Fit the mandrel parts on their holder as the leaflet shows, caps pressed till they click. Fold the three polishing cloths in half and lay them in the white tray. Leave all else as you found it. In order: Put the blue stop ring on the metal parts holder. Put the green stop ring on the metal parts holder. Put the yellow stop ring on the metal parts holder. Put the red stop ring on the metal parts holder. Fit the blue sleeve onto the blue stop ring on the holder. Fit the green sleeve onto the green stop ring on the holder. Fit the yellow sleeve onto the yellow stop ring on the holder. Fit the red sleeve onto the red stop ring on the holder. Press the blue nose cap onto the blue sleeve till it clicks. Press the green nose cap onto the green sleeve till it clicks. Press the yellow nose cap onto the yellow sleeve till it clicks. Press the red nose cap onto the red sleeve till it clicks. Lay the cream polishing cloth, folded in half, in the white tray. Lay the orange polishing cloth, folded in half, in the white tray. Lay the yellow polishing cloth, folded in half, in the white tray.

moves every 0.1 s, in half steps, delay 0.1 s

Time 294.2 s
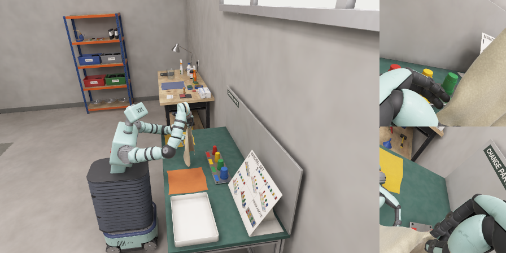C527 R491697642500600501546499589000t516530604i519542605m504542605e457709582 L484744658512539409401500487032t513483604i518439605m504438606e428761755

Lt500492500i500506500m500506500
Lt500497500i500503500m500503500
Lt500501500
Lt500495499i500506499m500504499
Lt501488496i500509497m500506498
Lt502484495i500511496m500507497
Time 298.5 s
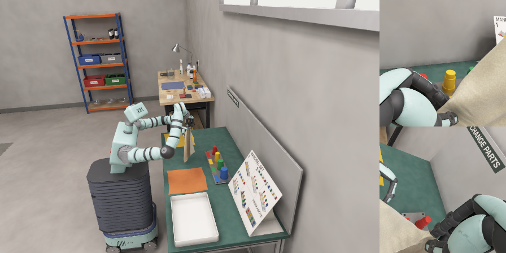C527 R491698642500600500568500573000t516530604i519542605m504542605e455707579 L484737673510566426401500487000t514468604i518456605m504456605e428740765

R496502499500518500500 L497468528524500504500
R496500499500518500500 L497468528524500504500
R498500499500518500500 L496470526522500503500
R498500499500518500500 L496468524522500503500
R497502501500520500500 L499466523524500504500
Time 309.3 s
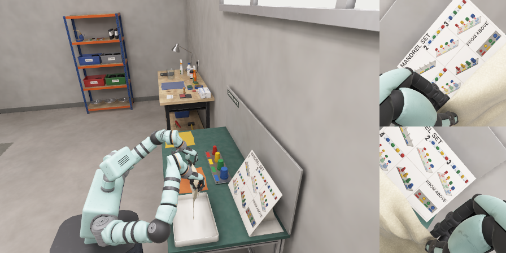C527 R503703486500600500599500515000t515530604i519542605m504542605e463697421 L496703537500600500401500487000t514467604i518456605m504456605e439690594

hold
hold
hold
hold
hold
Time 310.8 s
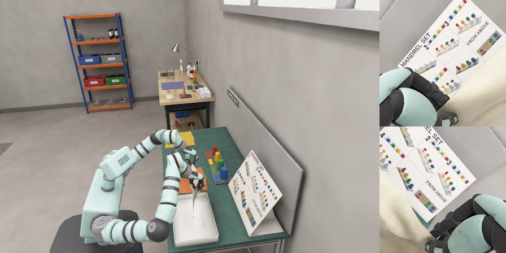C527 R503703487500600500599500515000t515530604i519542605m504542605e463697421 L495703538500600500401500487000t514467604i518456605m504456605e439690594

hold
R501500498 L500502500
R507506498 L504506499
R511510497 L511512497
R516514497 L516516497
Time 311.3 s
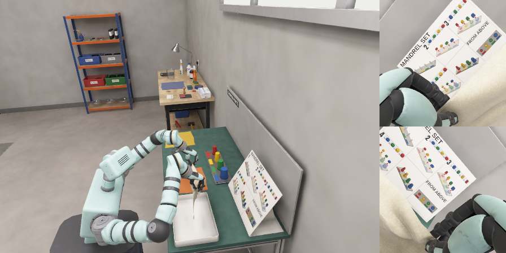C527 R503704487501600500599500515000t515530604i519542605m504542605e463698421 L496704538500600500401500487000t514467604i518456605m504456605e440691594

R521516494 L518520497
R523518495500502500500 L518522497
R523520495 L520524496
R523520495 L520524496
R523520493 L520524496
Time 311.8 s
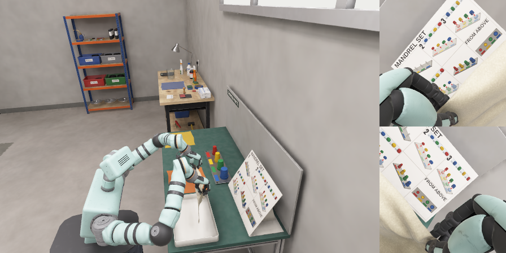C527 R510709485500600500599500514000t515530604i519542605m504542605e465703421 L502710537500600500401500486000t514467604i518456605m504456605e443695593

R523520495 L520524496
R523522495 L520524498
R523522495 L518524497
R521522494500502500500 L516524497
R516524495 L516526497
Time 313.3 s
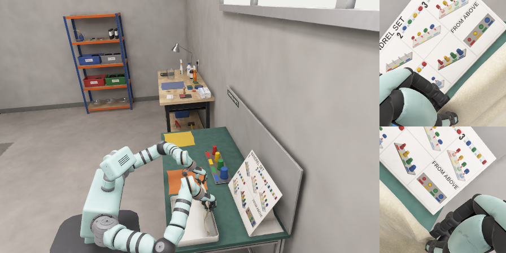C527 R516733482500600500599500513000t515530604i519542605m504542605e466720416 L507735534500600500401500487000t514467604i518456605m504456605e447710594

R474522496 L474522496
R474522496 L474522496e500520506
R474522496 L473522498
R472522497 L473522498
R472522497 L473524498
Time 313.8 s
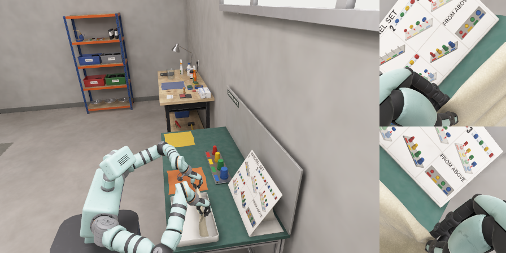C527 R509740481500600500599500513000t515530604i519542605m504542605e464722411 L501742533500600500401500487000t514467604i518456605m504456605e446713597

R473522498 L474522496
R473522498 L474522496
R474522496e497522491 L473522498
R474522496 L473522498
R473522498 L473522498
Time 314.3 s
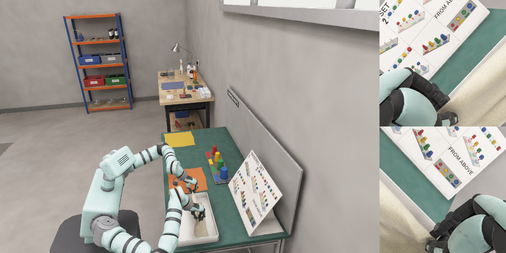C527 R502747480500600500599500513000t515530604i519542605m504542605e462725407 L494749533500600500401500487000t514467604i518456605m504456605e445715600

R473520498 L473522498
R473520498 L474522496
R476518496 L476518496
R480516498 L480516498
R484512499 L484512499
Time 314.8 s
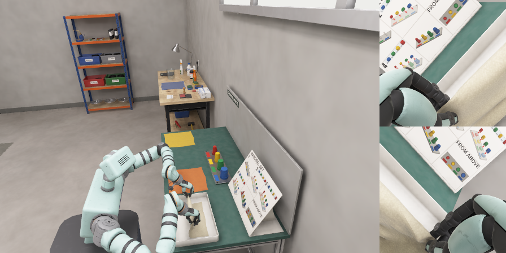C527 R495754479500600500599500513000t515530604i519542605m504542605e461728404 L487756532500600500401500487000t514467604i518456605m504456605e445717601

R487508500 L488508498
hold
hold
R498496499
hold
hold
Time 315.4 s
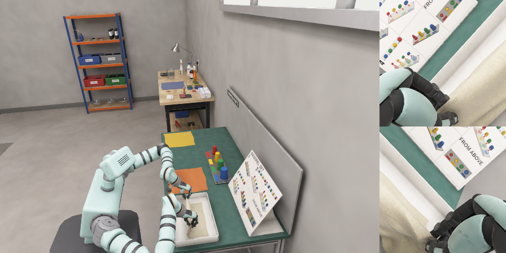C527 R493756479500600500599500513000t515530604i519542605m504542605e460728403 L485758531500600500401500487000t514467604i518456605m504456605e445718601

hold
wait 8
R496502501501500496500 L496502501501500498500
R491506501502500494500 L492506499502500494500
R489512501501500492500 L489510501502500492500
R489516501501500490500 L489514501501502490500
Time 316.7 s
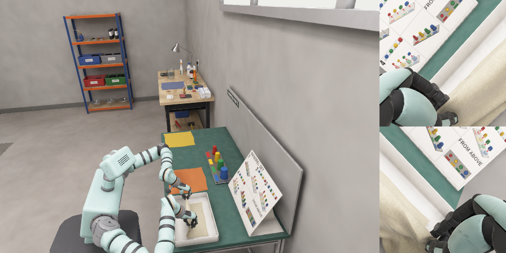C527 R492758479503600501599497513000t515530604i519542605m504542605e460729403 L485760531503600501401503487000t514467604i518456605m504456605e445718601

R493518502502500488500 L493518502502502488500
R501520503501500485500 L497518501502500488500
R513516504501500485500 L508514502502500488500
R522512505502500488500 L516512503502500488500
R524510504501500490500 L522510505502500488500
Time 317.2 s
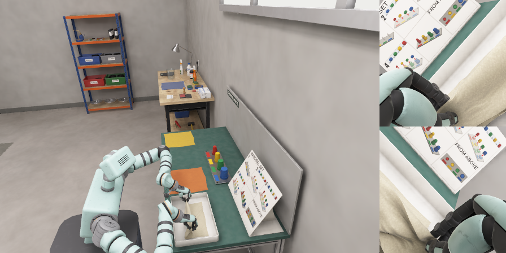C527 R494763480515599502598485513000t515530604i519542605m504542605e459735402 L485765532513599502402514488000t514467604i518456605m504456605e445722602

R524510504502500488500 L523508506502500488500
R523510506502500488500 L522508505501500490500
R523510506501500490500 L520510504501500490500
R524512504502500492500 L520512504501500490500
R522514505502500492500 L520510504501500492500
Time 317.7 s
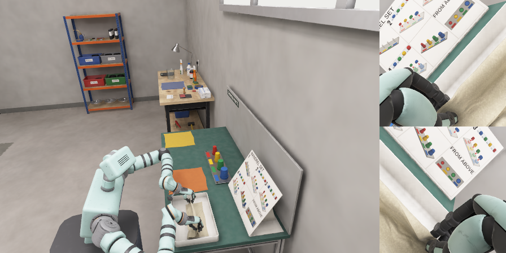C527 R502767481524597503596476513000t515530604i519542605m504542605e459741403 L492768533523597504404523488000t514467604i518456605m504456605e445728602

R520512504501500492500 L518510504501500492500
R516508503500500494500 L515508505
R511504504501500496500 L511506504499500496500
R508502502501500496500 L506502502499500496500
L502500501
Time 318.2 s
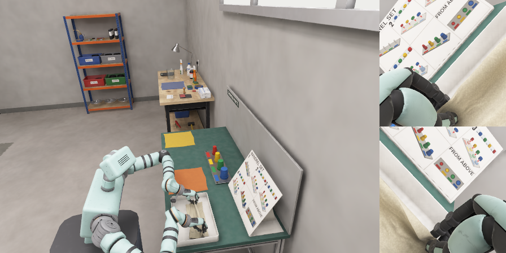C527 R507770482528596504595471512000t515530604i519542605m504542605e458745404 L497771534528596504405528488000t514467604i518456605m504456605e445732602

R500498500 L498498499501500498500
hold
L497496501
hold
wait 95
R494494500 L494494498
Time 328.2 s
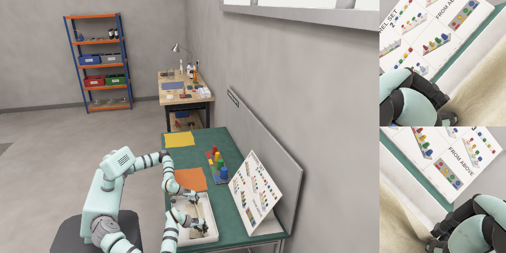C527 R508770481529596504595471512000t515530604i519542605m504542605e458745404 L498771534529596504405530488000t514467604i518456605m504457604e445732602

R489490501 L490490499499500502500
R485484499499500502500 L488486498
R482480498499500504500 L485484499499500502500
R478478497499500504500 L482480498499500504500
R475476498499500504500 L478478495500500506500
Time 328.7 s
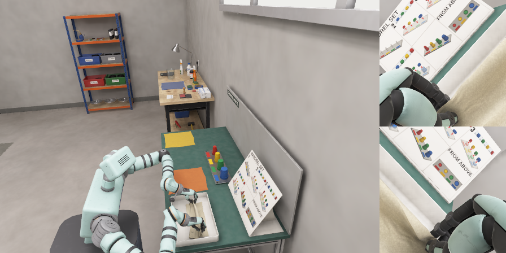C527 R505767481528596504595472512000t515530604i519542605m504542605e458744403 L495769534528596504405528488000t514467604i518456605m504457604e445731603

R475476498499500504500 L478478495
R476476496499500504500 L478478497499500504500
R476476496499500504500 L480478498498500506500
R475476498500500506500 L480478498
R475476498 L478478497501498504500
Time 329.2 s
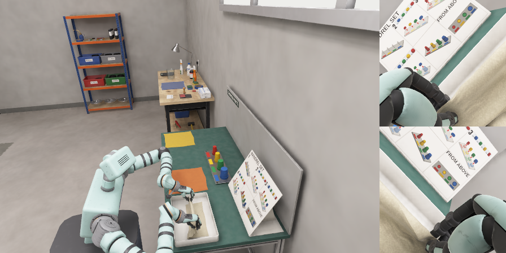C527 R498762480524597503596476513000t515530604i519542605m504542605e459739403 L490763533523597503404523488000t514467604i518456605m504457604e445726603

R476476496499500504500 L478478497500498506500
R474482496498500506500 L478484497498500506500
R473488498498500506500 L476490496498500506500
R473502498498500506500 L476500496500500506500
R476512496500500506500 L478510497500500506500
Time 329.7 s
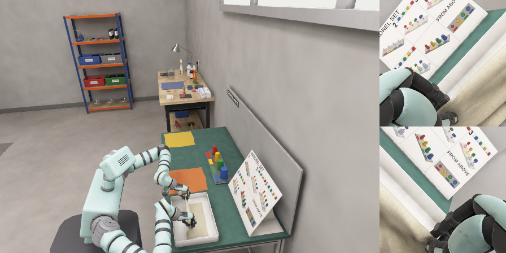C527 R492758479520598502597480513000t515530604i519542605m504542605e459734402 L484760532518598502403519487000t514467604i518456605m504457604e445721602

R476518496500500506500 L480516496498500506500
R477520499498500506500 L482518496498500506500
R484522499498500506500 L484520499500500506500
R487524500500500506500 L487522500500500506500
R489526501 L490522499499500504500
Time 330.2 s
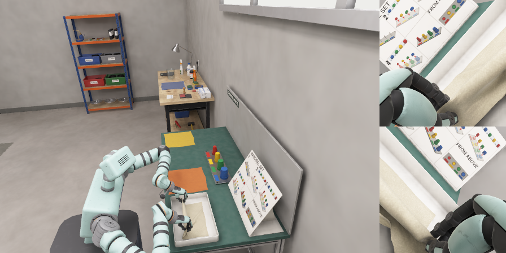C527 R487764479514599502598486513000t515530604i519542605m504542605e458735401 L479766531513599502402513487000t514467604i518456605m504457604e445722602

R488526498499500504500 L488522498499500504500
R486526498498500506500 L486522498499500504500
R484524499 L484520497499500504500
R485520499499500504500 L485516499
R487516500 L487514500501500503500
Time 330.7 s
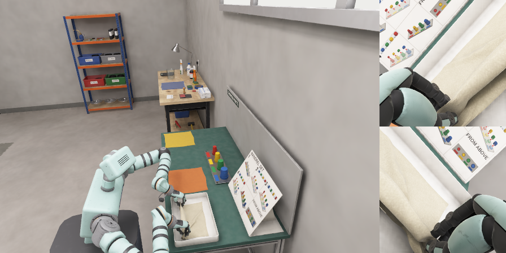C527 R483772478510599501599490513000t515530604i519542605m504542605e457739400 L476772530509600501401509487000t514467604i518456605m504457604e445726602

R490512499499500502500 L490510499
R492508499 L492506498499500502500
R494504500
L497500501
hold
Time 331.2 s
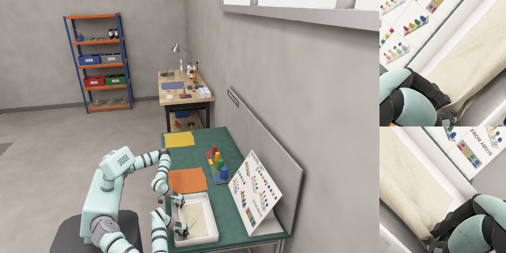C527 R481775478509600501599491513000t515530604i519541605m504542605e456741400 L474775530508600501401508487000t514467604i518456605m504457604e446728601

Rt500515495
R497496501500500500500
R497496501
hold
R500498500 L500496500
R504498501 L504496501
R510496503 L508498502
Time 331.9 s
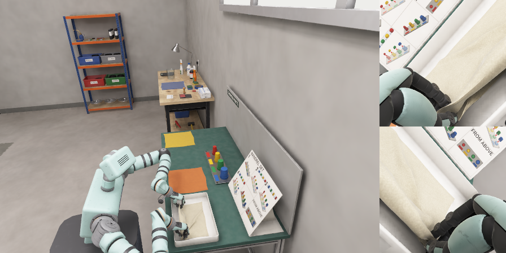C527 R482775478508600501599492513000t515530604i519542605m504542605e456741400 L475775530508600501401508487000t514467604i518456605m504457604e445728601

R514496502 L511498504
R518498504 L514498502
R522498505 L518498504
R524496504 L520496504
R524496504 L520496504
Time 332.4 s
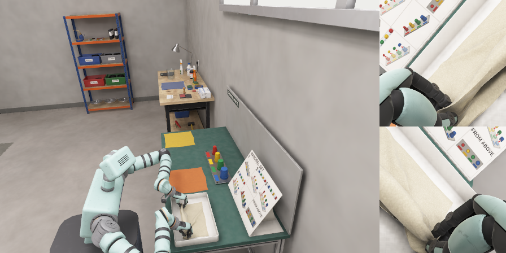C527 R487775479508600501599492513000t515530604i519542605m504542605e457742401 L479775531508600501401508487000t514467604i518456605m504457604e445729602

R522496503500500500500 L518498504
R518496504 L516498503
R514496502e501514504 L511496504
R510496501 L510496503
R506498502
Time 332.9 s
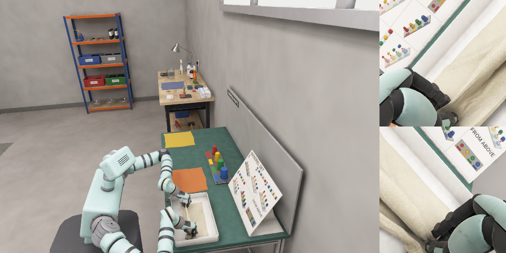C527 R493775479508600501599492513000t515530604i519542605m504542605e457743402 L484775532508600501401508487000t514467604i518456605m504457604e445730602

L500498500
hold
hold
R498490499 L497490501
R496482499501500503500 L496482501499500502500
R494472500501500504500 L494474498499500504500
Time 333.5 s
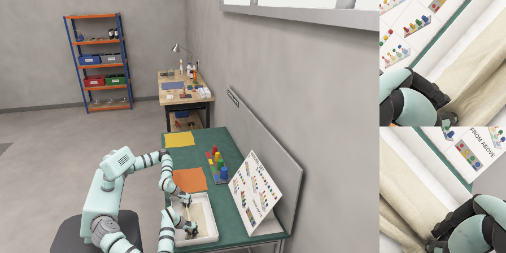C527 R494775479508600501599492513000t515530604i519542605m504542605e458743402 L485775532508600501401508487000t514467604i518456605m504457604e445730602

R494464500499500504500 L494466500499500504500
R494460500499500504500 L494460500498500506500
R492456499500500506500 L494456500498500506500
R490454497500500506500 L492456499500500506500
R490454499498500506500 L487456500500500506500
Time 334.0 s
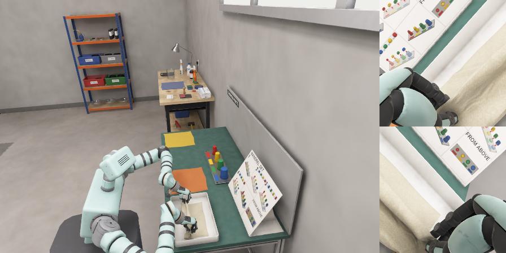C527 R492766479503600501599497513000t515530604i519542605m504542605e459736402 L484766532503600500401503487000t514467604i518456605m504457604e445723603

R487454500499500504500 L484456499
R484454499 L484458499499500502500e497480501
R482456498499500502500 L480460498
R480458498 L478460497
R480458496 L476460496
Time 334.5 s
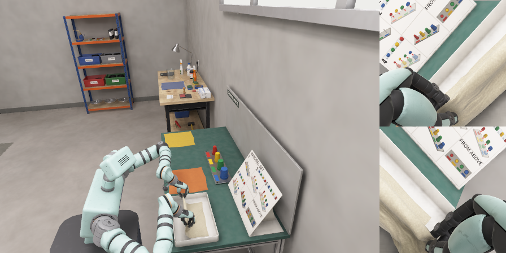C527 R489754479500600500599500513000t515530604i519542605m504542605e459726402 L480755532500600500401500487000t514467604i518456605m504457604e444715603

R478458497 L475462498
R478458497 L477462499
R480458498 L478460497
R482458498 L478460497
R484456499 L480458498
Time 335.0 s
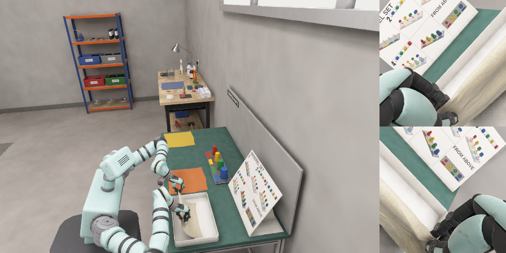C527 R483744478500600500599500513000t515530604i519542605m504542605e458716402 L474745531500600500401500487000t514467604i518456605m504457604e441705602

R484456499 L482458498
R485454499e499480504 L484458499
R488454498 L485458499
R490456499 L488456498
R490460499 L490460499
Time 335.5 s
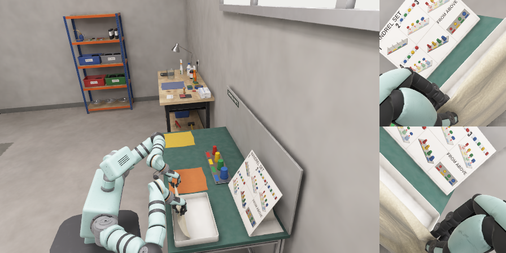C527 R480732477500600500599500513000t515530604i519542605m504542605e456708402 L470734530500600500401500487000t514467604i518456605m504457604e438696602

R492466499 L489466501e496492499
R494472500 L491474501
R494480500 L494482500
hold
R498494499
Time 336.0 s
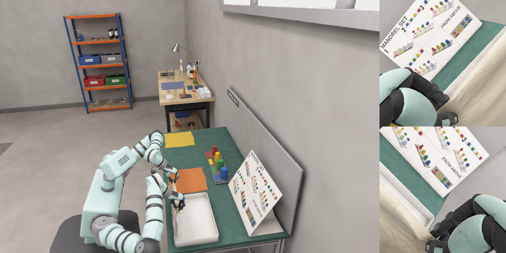C527 R478724477500600500599500513000t515530604i519542605m504542605e455703403 L468727530500600500401500487000t514467604i518456605m504457604e436692601

hold
R497496501
hold
L496496501
hold
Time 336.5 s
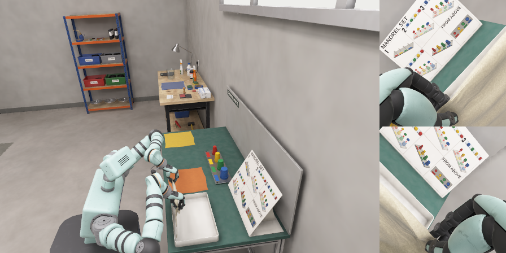C527 R478724477500600500599500513000t515530604i519542605m504542605e455702403 L468726530500600500401500487000t514467604i518456605m504457604e436692601

hold
hold
hold
hold
hold
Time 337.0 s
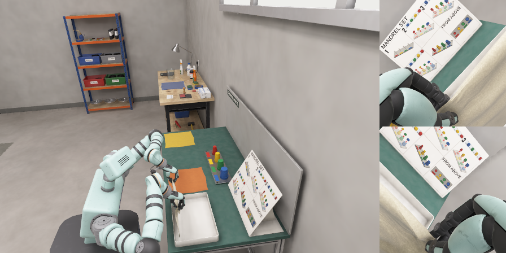C527 R478724477500600500599500513000t515530604i519542605m504542605e455703403 L468726530500600500401500487000t514467604i518456605m504457604e436691601

hold
hold
hold
hold
hold
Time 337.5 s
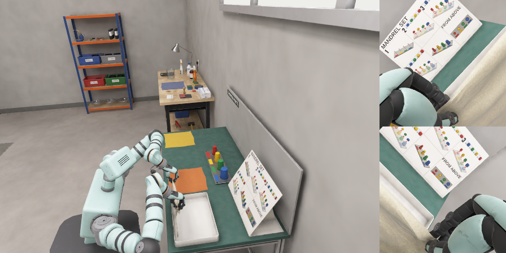C527 R478724477500600500599500513000t515530604i519542605m504542605e455703403 L468726530500600500401500487000t514467604i518456605m504457604e436691601

hold
hold
hold
hold
hold
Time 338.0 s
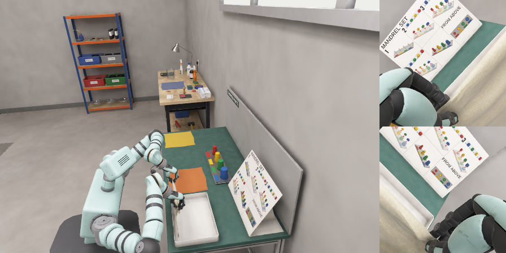C527 R478724477500600500599500513000t515530604i519542605m504542605e455703403 L468726530500600500401500487000t514467604i518456605m504457604e436691601

hold
R492500499 L492500499
R487504500 L488504498
R487510500 L490510499
R491516501 L494518498
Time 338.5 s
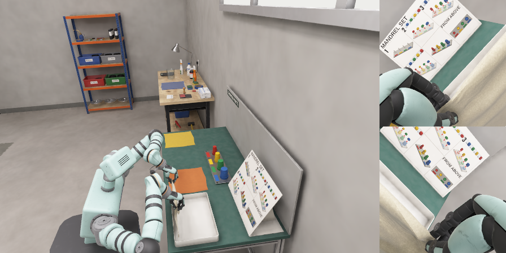C527 R477725477500600500599500513000t515530604i519542605m504542605e454702402 L467727530500600500401500487000t514467604i518456605m504457604e436691601

R501522503501500498500 L504524501501502498500
R514526502501500496500 L516526503501502496500
R520526504501500496500 L522526505501500496500
R522524505501500496500e515538505 L524524504500500494500
R522522503500500494500 L522522503500500494500
